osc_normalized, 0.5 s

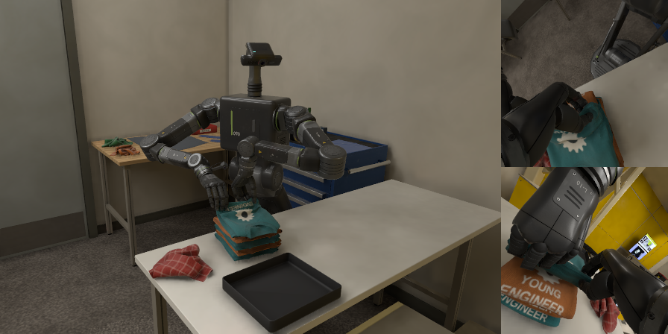R 381 109 934, 22 43 -88, 40 78 48, 3, tips 15 43 122, 21 61 125, 4 61 125, -13 57 122, -27 58 110. L 271 168 933, 9 47 -88, 18 86 48, 3, tips 20 -40 123, 21 -59 126, 4 -57 125, -13 -53 122, -27 -54 109. Base. Camera 1423 885 1482, -81 -51 -29, -54 84 2

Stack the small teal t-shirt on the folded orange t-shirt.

[-0.025, -0.051, -0.125, 0.018, -0.016, 0.001, 1.00, 0.000, 0.000, 0.000, 0.000, 0.000, 0.000, 0.000, 0.000, 0.000, 0.000, 0.000, 0.000, 0.000, 0.000, 0.000, -0.024, -0.051, -0.124, 0.026, -0.013, -0.002, 1.00, 0.000, 0.000, 0.000, 0.000, 0.000, 0.000, 0.000, 0.000, 0.000, 0.000, 0.000, 0.000, 0.000, 0.000, 0.000, 0.000, 0.000, 0.000]
